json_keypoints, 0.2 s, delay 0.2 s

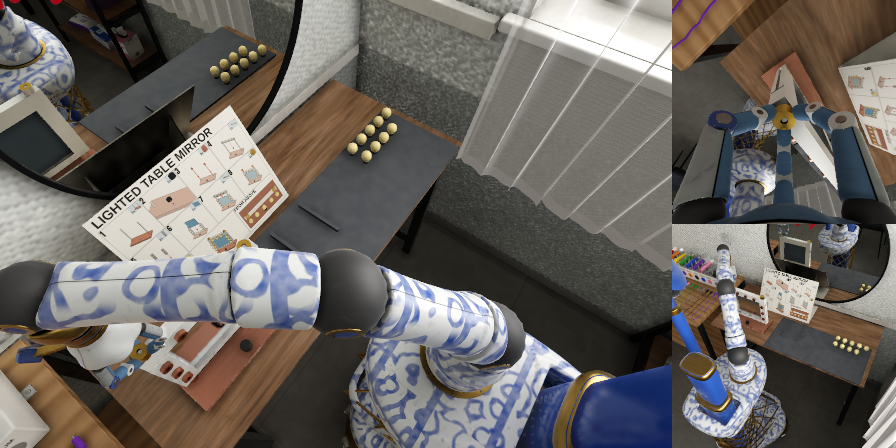R 500 363 282, -1 1 -100, 45 -89 -1, 21, tips 0 -19 145, 16 10 145, -16 9 145. Base. Camera 171 277 905, 30 -41 -86, -80 -60 0
{"arm": {"points": [501.1, 361.4, 402.4, 491.2, 381.0, 282.7, 509.5, 344.4, 282.2], "thumb": [0.0, -18.6, 144.9], "index": [16.3, 9.6, 145.1], "middle": [-15.5, 8.9, 144.8]}, "base": [0.0, 0.0, 0.000]}

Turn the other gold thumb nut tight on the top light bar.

{"arm": {"points": [500.3, 363.2, 403.9, 506.6, 376.1, 284.0, 493.8, 351.7, 283.8], "thumb": [0.0, -17.2, 144.4], "index": [13.4, 9.1, 144.1], "middle": [-13.5, 7.4, 143.8]}, "base": [0.0, -0.1, 0.000]}
